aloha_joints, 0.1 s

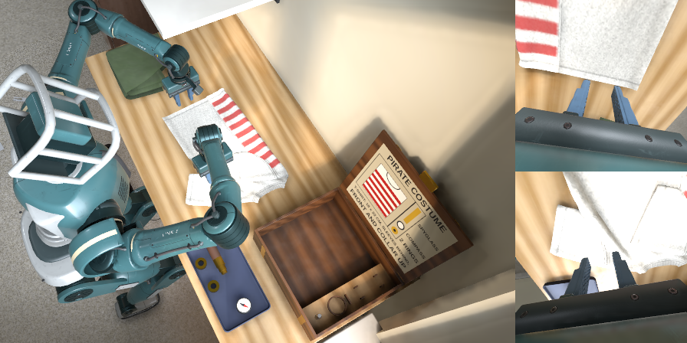R joints 120 23 -115 110 -69 76 -17, 394 -85 83, 1 -11 -99, 100 7 0, 36. L joints 112 52 -109 111 -79 84 -29, 427 224 79, 1 0 -100, -100 -7 -1, 36. Torso joints 250. Base. Camera 180 -614 1284, 25 36 -90, 88 -48 5
[1.946, 0.910, -1.896, 1.943, -1.376, 1.462, -0.512, 0.33, 2.096, 0.408, -2.013, 1.922, -1.208, 1.329, -0.298, 0.33, 0.250, 0.000, 0.000, 0.000]

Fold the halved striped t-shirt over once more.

[1.946, 0.954, -1.918, 2.053, -1.402, 1.436, -0.447, 0.33, 2.085, 0.427, -2.005, 2.037, -1.233, 1.261, -0.199, 0.33, 0.250, 0.000, 0.000, 0.000]
